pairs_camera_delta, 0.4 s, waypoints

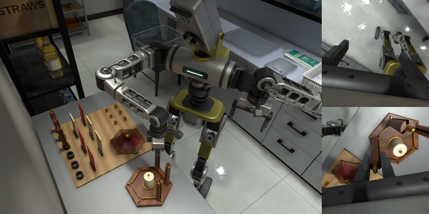R -14 188 1001, -3 73 69, -1 69 -73, 23. L 331 61 902, -3 72 69, -88 -35 33, 110. Base. Camera 1010, 3 -72 -69

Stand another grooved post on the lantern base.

R: position x=-1 y=+5 z=+5 rotation rx=+0.3 ry=+0.6 rz=+0.6 grip=-23 | L: position x=+0 y=+0 z=+0 | base forward=+0 left=+0 turn_left=+0.0
